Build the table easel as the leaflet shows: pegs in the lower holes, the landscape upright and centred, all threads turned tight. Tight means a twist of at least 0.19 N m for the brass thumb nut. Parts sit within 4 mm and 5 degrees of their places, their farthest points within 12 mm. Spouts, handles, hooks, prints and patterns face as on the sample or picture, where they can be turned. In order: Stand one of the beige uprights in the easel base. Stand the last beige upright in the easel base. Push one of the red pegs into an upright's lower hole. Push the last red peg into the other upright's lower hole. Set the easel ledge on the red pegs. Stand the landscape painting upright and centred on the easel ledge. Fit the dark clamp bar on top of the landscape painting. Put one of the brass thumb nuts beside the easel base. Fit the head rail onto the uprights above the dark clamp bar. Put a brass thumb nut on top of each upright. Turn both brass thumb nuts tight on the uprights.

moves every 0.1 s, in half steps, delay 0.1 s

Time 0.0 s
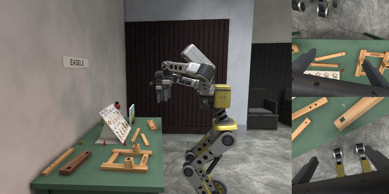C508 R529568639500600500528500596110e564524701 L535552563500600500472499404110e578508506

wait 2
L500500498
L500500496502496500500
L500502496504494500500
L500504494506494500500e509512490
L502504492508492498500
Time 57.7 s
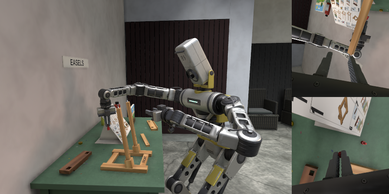C508 R442587556504600509591492541006e488536604 L506558511448498585415507448038e592575424

R577426486464484494500 L504500508501504504500
R582430484463482496500
R585434481463482496500 L500500500
R588438478465484498500e526498560
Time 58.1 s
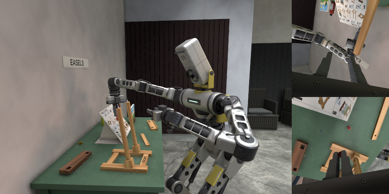C508 R457573553507599485585501552006e493535620 L507558512449497586414505450038e592577424

R591442470464484500500e528494554
R591446462465484503500e523502544
R590454453465484503500e517506531
R589462444467484503500e512504521
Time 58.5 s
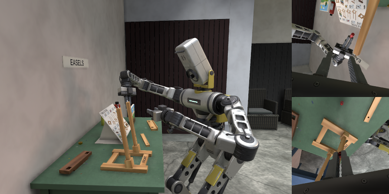C508 R479559544509591459577520561006e498534630 L507558512449497586414505450038e592576424

R584468434467484503500e503500503
R576476427469486504500
R565486427475488504500
R553492434480490504500
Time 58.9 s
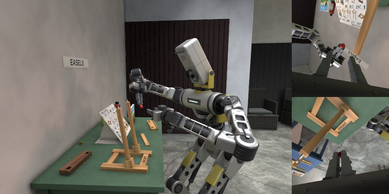C508 R494554531511581442570535562006e498534629 L507558512449497586414505450038e592576424

R534496450485492501500
R519498469491496501500
R507500486
hold
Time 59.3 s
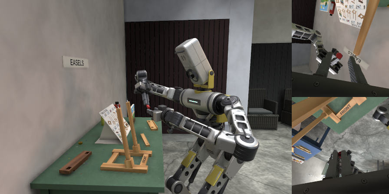C508 R501553522512576436566542562006e496534626 L507558512449497586414505450038e592576424

hold
R500500500
hold
L499500502
L498498506
L494496511
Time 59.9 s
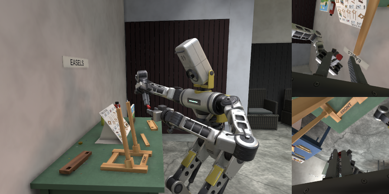C508 R501553522512576436566542562006e496534626 L507558513449497586414505450038e591576424

L490492516
L489490519
L488490521
L489492519
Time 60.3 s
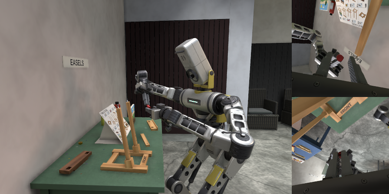C508 R501553522512576436566542562006e496534626 L504556517450497586414505450038e587574425

L492494512499502502500
L495496507
L499498504500500500500
L500500500500500500462
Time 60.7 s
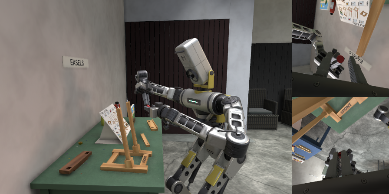C508 R501553522512576436566542562006e496534626 L503555519450497587413504450038e584574426

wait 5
R500500500500500500524
hold
hold
hold
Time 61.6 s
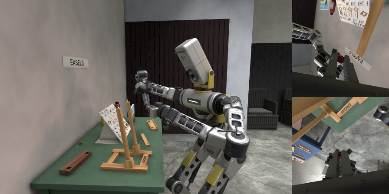C508 R501553522512576436566542562006e496534626 L503555519450497587413504450014e584574426

hold
hold
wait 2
R499498504
R494496511
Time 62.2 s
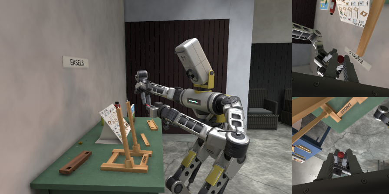C508 R501553522512576436566542562030e496534626 L503555519450497587413504450014e584574426

R487492514501498503500 L501504503501500498500
R480488514504498506500 L506512502499502497500
R475490506508500513500 L513528500494506494500e508492494
R472492488513498524500 L520548498487508487500e513488492
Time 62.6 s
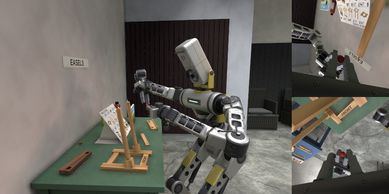C508 R497551525509578438564543564030e496533626 L504559519452500588412506452014e585574426

R472498471517496529500 L522566491482506483500e518486489
R474502459522496533500 L522580480480502478500e524478485
R474502453524498536520e493448423 L514580467476496477500
R476500447524498536500 L503570454476488477500
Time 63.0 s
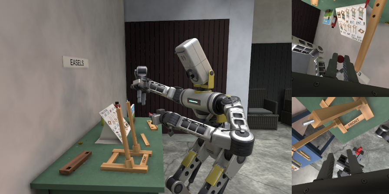C508 R492551518493586450553546572030e494524612 L508573516455517588413511453014e590569422

R476502447526496536500 L494560445477480480500
R477504445526496534500 L487550440481472483500
R477500445526496534500 L481540438482468485500
R476500447527496533500 L475534438483468488500
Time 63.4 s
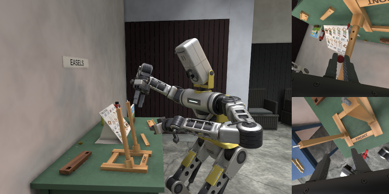C508 R486551506471590466538543582050e495515592 L507585504445537575424515437014e595559420

R477500450527496533500 L472532442486466491500
R477500450529494531500 L471530443487464494500
R478498452529494531500e537476411 L470528447487464494500
R477498456529496531500 L467530448487464495500
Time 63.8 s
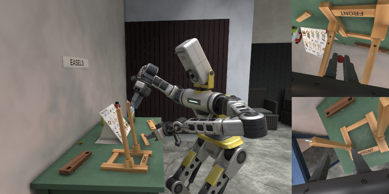C508 R481551495451586485526531591050e501510572 L501592491431548554444511418014e595554419

R476498460532496530500 L465534454488462498500
R474498464533496528500 L462540462490462499500
R474496470531496526500 L466542471492464499500
R477496475528498522500 L469542481491468501500
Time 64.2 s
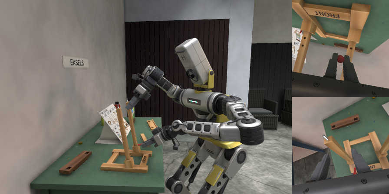C508 R476551486433574502518513598050e510510555 L493600482420553529468505405014e591564421

R483498481521498518500 L476536490493476502500
R489498490514498513500 L484526499496484501500
R495498496508498507500 L491514501497492501500
hold
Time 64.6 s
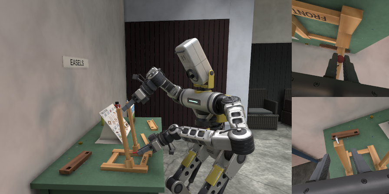C508 R473550483425565512516500599050e514512548 L488607480417553514484500401014e587571424

R500500500
L500500500500500500500
hold
R498502499
R494504500 L497500501
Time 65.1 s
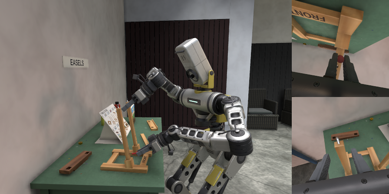C508 R472550483424564512515500599050e514512548 L488607480416553513484500401014e587572424

R487510502
R480518504 L496502501
R475522506497500501500 L494502500501500503500
R472524507 L493502502
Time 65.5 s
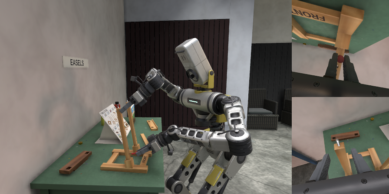C508 R468554484424564512515500599050e512514549 L487607480416552514484500401014e586572425

R475520504 L494500500499500502500
R482514502 L494500500499500502500
R490508503
R496504501 L498500499
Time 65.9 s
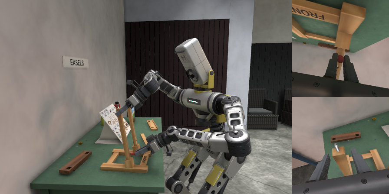C508 R464557484424564511516501599050e509516550 L486607481415551514484500401014e586573425

Re505494498 L498500499
hold
hold
hold
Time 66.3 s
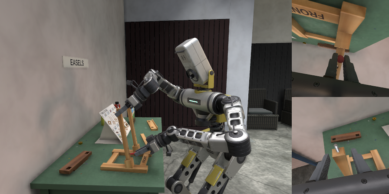C508 R464557484424564511515501599050e510515550 L486607480415551513484500401014e586573425

R500500500500500500460
R500500500500500500460
R500500500500500500460
R500500500500500500490
R500502500500500500490
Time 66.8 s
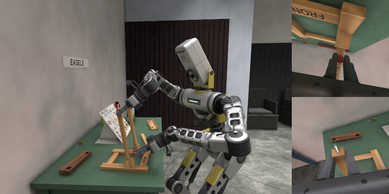C508 R464557484424564511515501599023e510515550 L486607480415551514484500401014e586573425

R502504501500500500490
R502510501
R503514499
R503518499 L497502501
R503522499 L494502500
L491502501
L489502501
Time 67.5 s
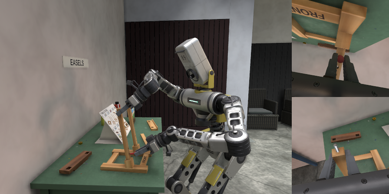C508 R464557484424564511516501599023e510515550 L485607481415551513484500401014e585573425

L489502501
L489502502
L489502502
L489502501
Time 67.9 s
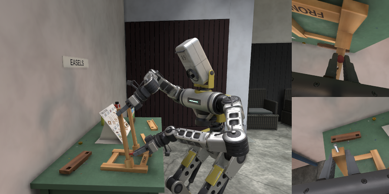C508 R464557484424564511516501599023e510515550 L484608481415552513485500401014e584573426

hold
hold
R503524499 L491502501
R503526499 L489502502
L484502503
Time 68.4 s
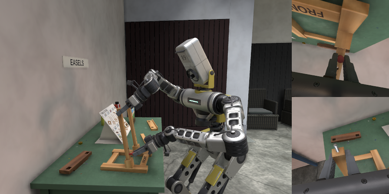C508 R465557485424563511516502599023e510515550 L483608481415552513485500401014e583573426

R501528496 L480504504
L475504504
R501530496 L473504504501500503500
L473504504
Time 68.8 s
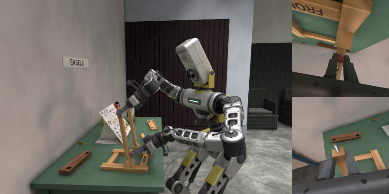C508 R465557485423563511516502599023e510515550 L480608481415551513485500401014e581574427

L475504504
L478504503e484494505
L480504502e488498504
L482502502e492502504
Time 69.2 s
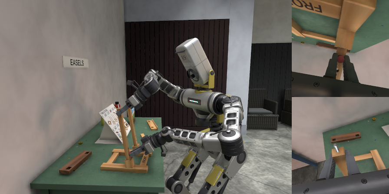C508 R465557485423563511516502599023e510516550 L479609482415551513485500401014e580573428

hold
hold
R503526497 L487502502
R501520496501500498500 L489502502
R501514498 L493500502
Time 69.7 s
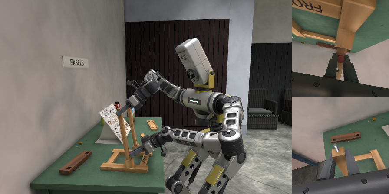C508 R464557485423563511516502599023e510515550 L479609482415552513485500401014e580573428

R501508498500500500500 L496500501
R500504500 L497500501500500500500
R500500500500500500527 L499500502500500500523
L500500500
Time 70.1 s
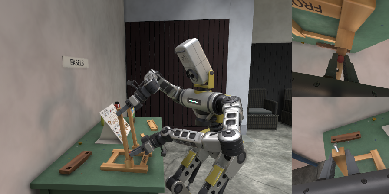C508 R464557485423563511516502599029e510515550 L479608482415552513485500401026e580573427

R500498500 L504500499
R511490498 L518496498501500498500
R522480497 L531492496501498496500
R532460500499500497500 L546482490504496489500
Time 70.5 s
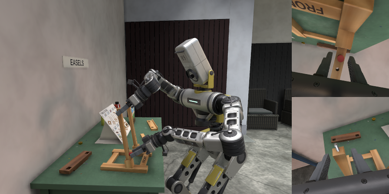C508 R467555484423563511516502599050e511514550 L483607481416552513485501401037e582572426

R533442507498500495500 L555476487505494480500
R526426522497500490500e513460524 L557466488507490473500
R519420536498502487500e509458535 L557462488510488465500
R515426554497502484500e499462551 L555460487509486463500
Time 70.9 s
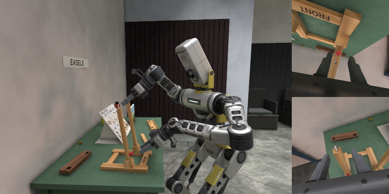C508 R473539489428568510517502599050e513506555 L495600478427567511493509401037e587563422

R514442568496502482482e488466566 L555460487509486463500
R517468580496502482500e479474579 L556460490509484461500
R523496586496502482500e472484588 L557456488507482462500
R527528588497502484500e477488591 L557456488505482461500
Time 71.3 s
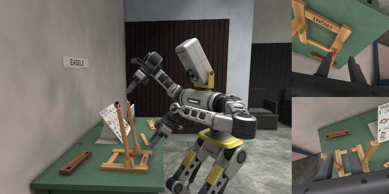C508 R477532505438578509518503598032e509500572 L508591476447584508509515401037e588553421

R528550586498504489500e486490588 L555456487505482461500
R525568581499504491500e483502579 L555456487503482461500
R521578573501504492500e478516569 L557454488502480463500
R517584567501504492500e475524559 L557454488500480462500
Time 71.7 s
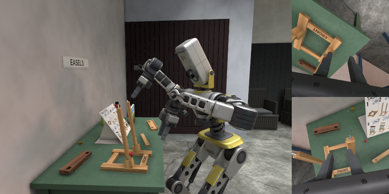C508 R482545523443582509520503598032e505501590 L520582473471596504526512404037e586545422

R516586563500502494500e477528555 L555454487498480463500
R511590561500502494500e479532550 L550458490498482468500
R508592558 L541464491499484472500
R504592554501504496500 L528476493498488480500e498474506
